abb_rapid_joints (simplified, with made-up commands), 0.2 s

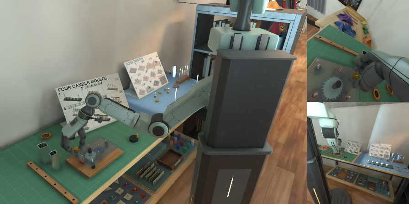R joints -81 37 79 23 -86 -37, 93 685 75, 1 1 -100, -53 85 0, 27, tips 19 33 148, 31 79 150, 8 79 150, -13 48 79. Torso joints 631. Base. Camera -801 357 821, 88 -5 -47, -4 -100 3
MoveAbsJ [-81.2,36.6,79.3,22.6,-86.0,-36.5], v10, fine, tool0;
g_MoveTo 26.9;
Set_thumb [19.4,33.0,148.4];
Set_index [31.0,78.8,149.9];
Set_middle [8.0,79.2,150.0];
Set_ring [-13.4,48.3,79.2];
Set_torso [630.8];
Set_base [0.0,0.0,0.0];

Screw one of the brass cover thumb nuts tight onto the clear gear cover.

MoveAbsJ [-79.8,39.0,74.8,28.1,-88.5,-46.1], v150, fine, tool0;
g_MoveTo 27.0;
Set_thumb [19.1,33.2,149.2];
Set_index [31.0,78.9,149.9];
Set_middle [8.0,79.8,149.8];
Set_ring [-13.4,48.5,78.9];
Set_base [-0.2,0.0,0.0];
